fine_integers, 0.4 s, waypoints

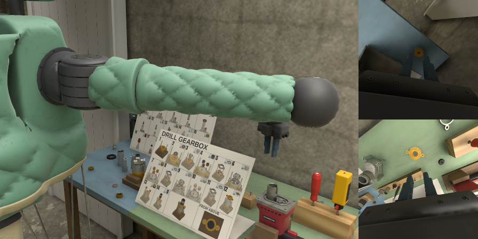R 703 -522 212, 0 1 -100, -36 -93 -1, 25. L 912 313 49, 0 0 -100, 96 28 0, 25. Base. Camera -545 -955 762, 78 53 -32, 57 -82 1
70251,-52174,21221,-30840,5695,30,2453,91221,31264,4942,-18794,-25142,-33,2452,0,0,0

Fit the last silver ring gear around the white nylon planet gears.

75404,-65183,16112,-30701,6856,26,2453,91193,31281,4964,-18795,-25142,-32,2452,-4,2,2
